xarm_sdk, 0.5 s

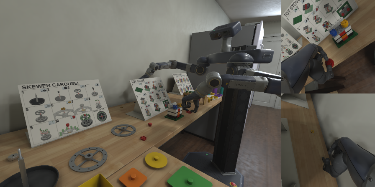R 639 -230 152, 0 0 -100, 100 0 0, 5, tips 18 32 107, 18 62 108, 7 44 74, -10 40 66, -21 39 60. L 404 270 103, 0 -2 -100, -63 78 -1, 8, tips 18 -31 107, 18 -62 108, 7 -45 62, -10 -43 56, -22 -42 51. Base. Camera 764 988 373, -10 -97 -21, -100 9 2
right.set_servo_cartesian([638.7, -230.1, 152.1, -179.9, 0.1, 89.8])
right.set_gripper_position(47)
right.move_thumb(17.6, 32.3, 106.5)
right.move_index(17.8, 61.6, 108.1)
right.move_middle(6.6, 43.6, 73.8)
right.move_ring(-9.6, 40.2, 66.2)
right.move_little(-21.2, 38.7, 59.9)
left.set_servo_cartesian([403.6, 269.9, 102.8, -179.4, -0.6, -141.1])
left.set_gripper_position(68)
left.move_thumb(17.7, -30.7, 107.0)
left.move_index(17.9, -61.8, 108.4)
left.move_middle(6.6, -44.8, 62.4)
left.move_ring(-10.1, -43.2, 55.8)
left.move_little(-21.9, -41.7, 50.9)
base.move(0.0, 0.0, 0.0)

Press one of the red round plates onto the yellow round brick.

right.set_servo_cartesian([638.6, -230.2, 152.2, -179.8, 0.1, 89.9])
right.set_gripper_position(49)
right.move_thumb(17.6, 32.1, 106.6)
right.move_index(17.7, 61.0, 107.8)
right.move_middle(6.6, 43.7, 74.0)
right.move_ring(-9.6, 40.2, 65.8)
right.move_little(-21.0, 38.8, 59.9)
left.set_servo_cartesian([399.9, 224.5, 108.6, -179.1, -0.9, -162.6])
left.set_gripper_position(0)
left.move_thumb(18.7, -39.7, 102.9)
left.move_index(19.6, -53.0, 103.6)
left.move_middle(6.6, -44.8, 62.8)
left.move_ring(-10.2, -42.9, 55.8)
left.move_little(-21.6, -41.6, 50.9)
base.move(0.0, 0.1, 0.0)
